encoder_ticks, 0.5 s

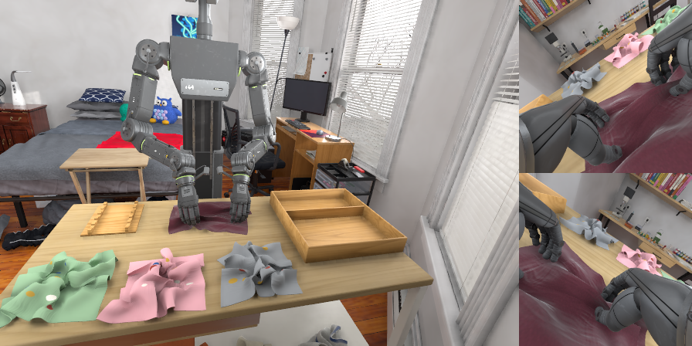R joints 14 15 -43 85 -1 -51 51, 493 -48 13, 3 19 -98, 100 0 3, 13, tips 14 30 102, 17 53 104, 4 59 104, -10 57 102, -24 57 92. L joints 9 14 -34 88 1 -51 41, 489 75 13, 2 -18 -98, -100 0 -2, 40, tips 13 -13 104, 18 -67 106, 4 -64 104, -10 -69 102, -23 -69 92. Torso joints 857. Base. Camera 1273 -71 499, -89 26 -37, 25 96 8
2204,2216,1562,3018,2038,1468,2629,13,14,30,102,17,53,104,4,59,104,-10,57,102,-24,57,92,2149,2207,1659,3048,2061,1469,2520,40,13,-13,104,18,-67,106,4,-64,104,-10,-69,102,-23,-69,92,857,0,0,2048

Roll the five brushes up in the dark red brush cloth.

2198,2218,1562,3020,2039,1469,2630,19,13,24,104,17,54,105,3,57,105,-11,51,103,-23,53,92,2151,2207,1658,3042,2066,1469,2518,48,13,-9,104,18,-67,105,3,-72,106,-11,-70,102,-23,-69,92,857,0,0,2048
